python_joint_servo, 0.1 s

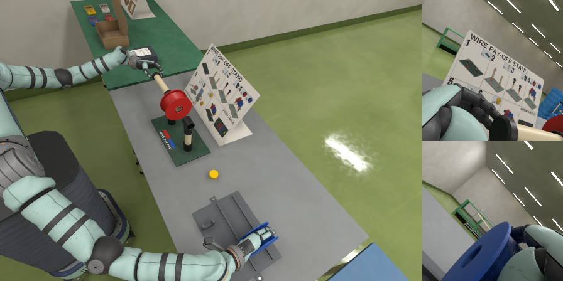R joints 17 59 30 50 106 -46 -44, 502 -740 83, 56 -11 -82, 80 -17 57, 81, tips 13 -12 102, 17 94 100, 3 94 102. L joints 54 25 -13 67 115 -61 40, 643 57 180, -19 -97 -18, -98 19 0, 30, tips 14 -17 104, 19 -61 105, 3 -60 105. Torso joints 238. Base. Camera 208 -742 833, 46 42 -78, 75 -66 9
right.servo_j([0.302, 1.038, 0.517, 0.868, 1.850, -0.802, -0.765])
right.gripper.move(0.081)
right.move_thumb(0.013, -0.012, 0.102)
right.move_index(0.017, 0.094, 0.100)
right.move_middle(0.003, 0.094, 0.102)
left.servo_j([0.943, 0.443, -0.230, 1.165, 2.005, -1.064, 0.689])
left.gripper.move(0.030)
left.move_thumb(0.014, -0.017, 0.104)
left.move_index(0.019, -0.061, 0.105)
left.move_middle(0.003, -0.060, 0.105)
torso.move(0.238)
base.move(0.000, 0.000, 0.000)

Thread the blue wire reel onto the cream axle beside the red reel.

right.servo_j([0.296, 1.044, 0.517, 0.879, 1.848, -0.802, -0.750])
right.gripper.move(0.078)
right.move_thumb(0.013, 0.019, 0.104)
right.move_index(0.017, 0.078, 0.104)
right.move_middle(0.003, 0.084, 0.103)
left.servo_j([0.942, 0.442, -0.229, 1.164, 2.006, -1.063, 0.687])
left.gripper.move(0.015)
left.move_thumb(0.015, -0.044, 0.096)
left.move_index(0.017, -0.043, 0.100)
left.move_middle(0.004, -0.051, 0.102)
